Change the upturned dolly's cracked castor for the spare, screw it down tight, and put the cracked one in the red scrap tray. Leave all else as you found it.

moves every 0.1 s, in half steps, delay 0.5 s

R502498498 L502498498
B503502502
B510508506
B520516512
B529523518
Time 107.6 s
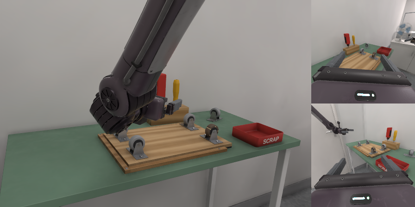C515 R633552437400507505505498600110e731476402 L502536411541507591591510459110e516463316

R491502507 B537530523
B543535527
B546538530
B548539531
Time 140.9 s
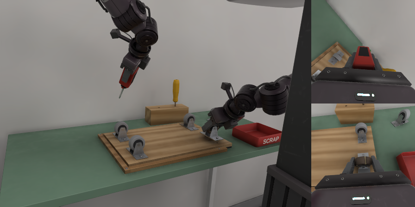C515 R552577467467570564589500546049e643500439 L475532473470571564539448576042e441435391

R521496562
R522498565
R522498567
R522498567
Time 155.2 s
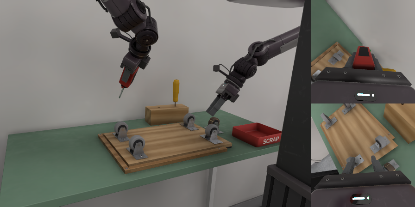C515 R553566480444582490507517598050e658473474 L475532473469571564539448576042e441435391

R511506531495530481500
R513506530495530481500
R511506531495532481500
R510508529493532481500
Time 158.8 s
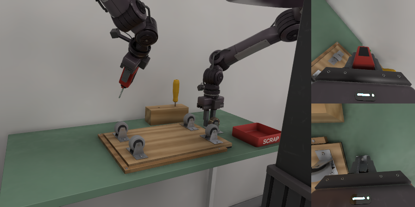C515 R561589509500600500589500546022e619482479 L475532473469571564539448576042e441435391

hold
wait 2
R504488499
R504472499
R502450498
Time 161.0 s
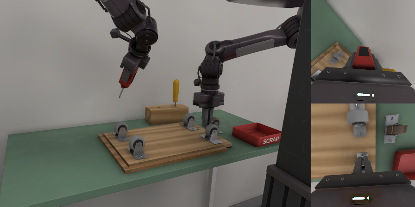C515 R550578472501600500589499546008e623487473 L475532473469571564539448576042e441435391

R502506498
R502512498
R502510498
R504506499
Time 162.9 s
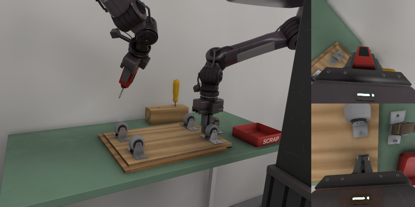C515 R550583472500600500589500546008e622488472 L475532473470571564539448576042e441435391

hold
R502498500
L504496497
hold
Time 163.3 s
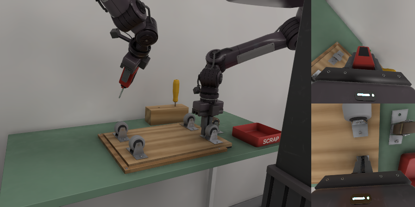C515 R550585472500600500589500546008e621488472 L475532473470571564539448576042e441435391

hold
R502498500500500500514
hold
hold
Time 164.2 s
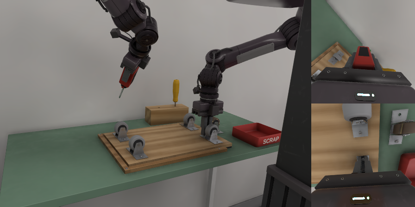C515 R550585472500600500589500546015e621488472 L475532473469571564539448576042e441435391

R504460497
R504442499
R507434507
R521440521
R536458537
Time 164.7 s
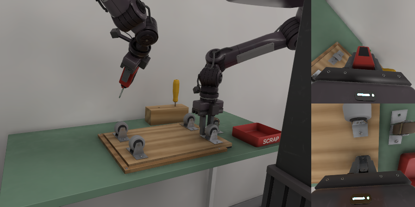C515 R550584472500600500589500546022e621488472 L475532473470571564539448576042e441435391

R550484551
R557506560 L504496499
R560520564
R553524557
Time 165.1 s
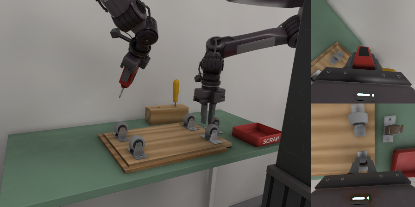C515 R551572473500600500589500546022e624487474 L475532473470571564539448576042e441435391

R538522541
R524516525
R511506508
R506500501
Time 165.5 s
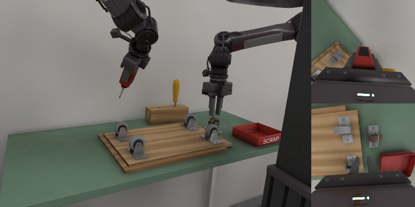C515 R561569485500600500589500546022e632483477 L475532473470571564539448576042e441435391

hold
hold
R502510498
R502522498
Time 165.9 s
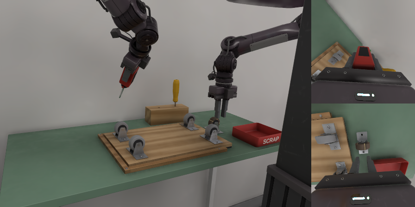C515 R568574493500600500589500546022e638480478 L475532473469571564539448576042e441434391

R502532498
R502540500
R502544500
R502542500
R502532500
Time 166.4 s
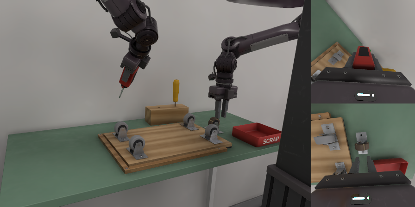C515 R568575493500600500589500546022e638480478 L475532473469571564539448576042e441434391

R502522500
hold
R504502497
hold
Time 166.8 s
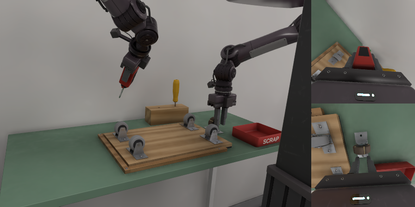C515 R568583493500600500589500546022e635483476 L475532473469571564539448576042e441434391

hold
R502498500500500502478
hold
hold
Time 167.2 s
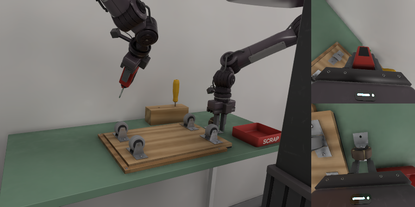C515 R568589494500600500589500546022e633484476 L475532473470571564539448576042e441434391

hold
hold
hold
R502496498
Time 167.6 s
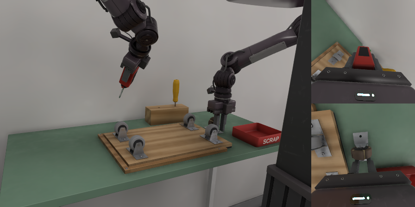C515 R568589494500600500589500546022e634484476 L475532473470571564539448576042e441434391

R502482498
R502464500
R504446499
R503434495
R497426482
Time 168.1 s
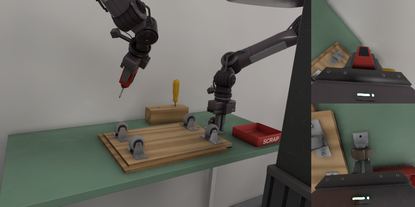C515 R568589494500600500589500546008e634484475 L475532473470571564539448576042e441434391

R490430461
R482454434
R477482410
R473496399
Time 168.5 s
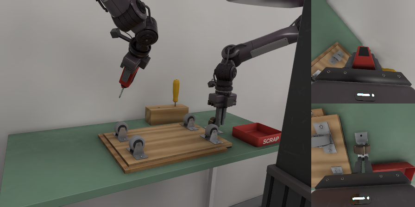C515 R568580494499600500589500546008e637482477 L475532473470571564539448576042e441434391

R473500401e470520486
R476510407e464516491
R478522418e468518487
R486538445
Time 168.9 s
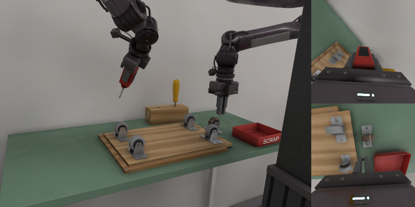C515 R565568483499600500589501546008e639481477 L475532473469571564539448576042e441434391

R496550472
R501546492
R504532497
R504516499
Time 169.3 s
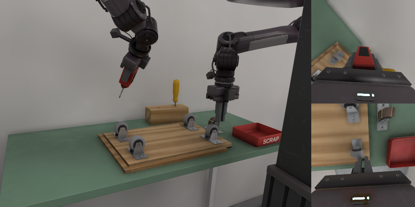C515 R559569462500600500589500546008e633485474 L475532473470571564539448576042e441434391

hold
hold
hold
R502504500
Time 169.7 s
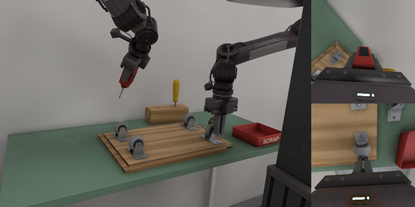C515 R557579457500600500589500546008e630488471 L475532473469571564539448576042e441434391

R502510500
R502510498500498500500
R504508497
R502504500500500500500
hold
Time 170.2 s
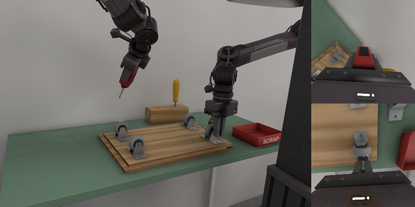C515 R558580457500600500589500546008e630489471 L475532473470571564539448576042e441434391

R502498498
hold
hold
hold
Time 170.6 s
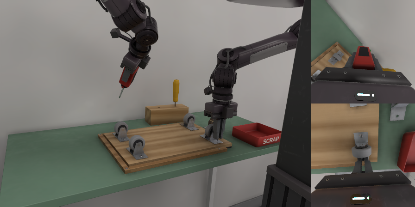C515 R558582457500600500589500546008e630489470 L475532473469571564539448576042e441434391

R504502497
R504506497
R502508500
R502508500
R502506500
R502506498
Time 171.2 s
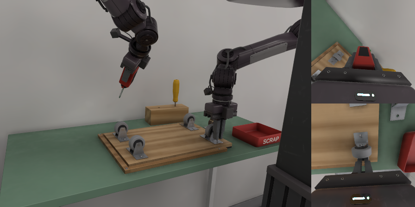C515 R558583457500600500589500546008e629489470 L475532473470571564539448576042e441434391

hold
hold
R504502497500500500540 L515498492498500498500e500506500
R504502497500500500540 L530500485493498495500e501516492
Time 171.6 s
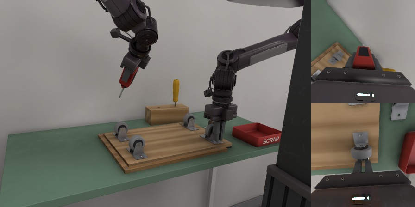C515 R558584457500600500589500546008e629489470 L475532473470571564539448576042e441434391

R504502497500500500540 L545502477491498491500e501518494
R504498497500500500540 L554504472488498490500e504514512
R502482500500500500540 L564504470486498488500e504516528
R502464502500500502540 L568504470484496488500e508526539
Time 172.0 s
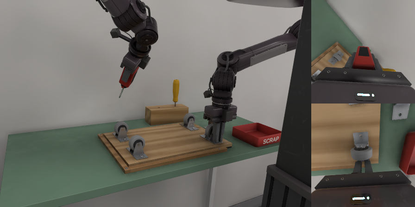C515 R557585457500600500589500546008e629489470 L475532473470571564539448576042e441434391

R502444502503498504540 L570504467482496489500e512534551
R506434499505494505540 L570504467482496487500e517536560
R510442499510488515540 L568506468484496486500
R510454499515484522532 L570506465484496486500
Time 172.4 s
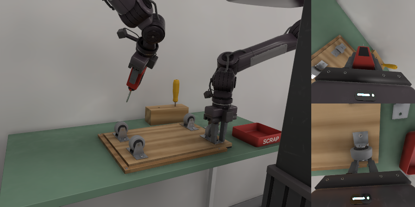C515 R558585456500600500589500546035e629490470 L483533469473577558535451580042e441438391

R512466496518482526500 L572504465484496488500
R512476496518480526500 L570502467482496489500
R514482496518480526500 L570504469482496487500e534518566
R512482498518480526500 L570504467484496486500e535498570
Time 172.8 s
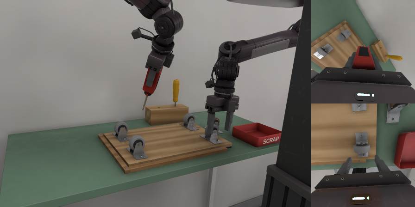C515 R558574457497600502588502548078e632487472 L498534462480586547529459587042e444444401

R510484497518480526500 L568504468484496486500e539486571
R510486497518480528500 L568504468484496486500e541480569
R510486497518480528500e530478498 L567504474484496488500e545478568
R510484497518482528500e539494478 L566504482484498490500e550476567
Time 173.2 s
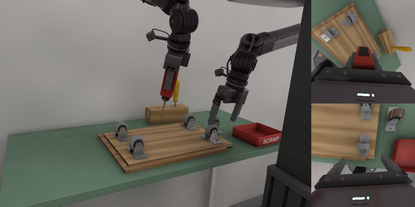C515 R560566456479597512579510560110e647480475 L513536455488593535522468592042e450452415

R511484494518482528500e545502463 L564504493485498492500e554480561
R512484496520480527500e541500464 L559506501487498496500e554494549
R510484497522480527500e537498466 L554508512490498498500e555494544
R509484495520482525500e532498471 L547508519490500499500e555488542
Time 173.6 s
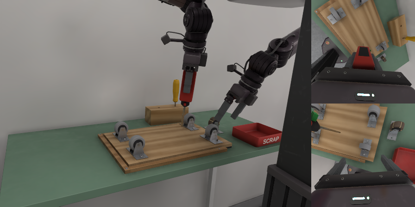C515 R562563456458589520567515573110e656470479 L528537449497597523516478596042e459451430

R509484495518482526500 L542508524492500501500e552492535
R509484495518480526500 L538508525492500503500
R507486491518480526500 L536506523492500503500
R505486491518480526500e508502487 L531506520494500501500e541494520
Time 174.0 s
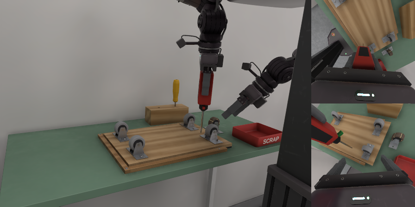C515 R565560455438575523552516584110e665469472 L542539447502599512514488598042e471448444

R501486490518480526500e510506484 L524504515496500501500e535484517
R497488490518480526500 L516502510e526482514
R477494495516484524500 L507498503
R455502499513488518500 L500498500500500500500
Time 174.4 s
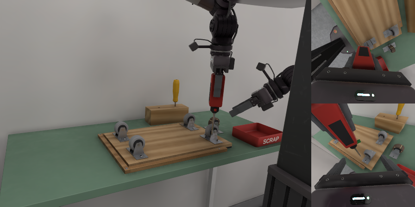C515 R567557455422558523536512593110e670468468 L552542453500600504513496599042e483447452

R439512499507492509500
R437518495
R457512486 L499496496
R482504476
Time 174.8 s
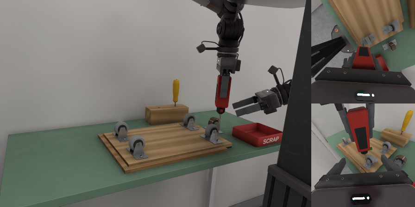C515 R568554453409539516520505598110e672469465 L558543457499600501513499599042e491445456

R497500478
R497498482
R496498486
hold
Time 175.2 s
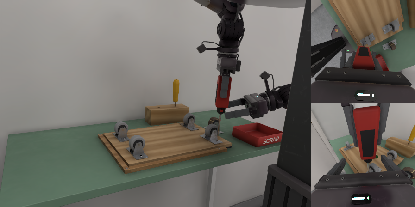C515 R556556453405530512513500599110e663477466 L558543457499600501513500599042e491444456

R497500496
hold
hold
hold
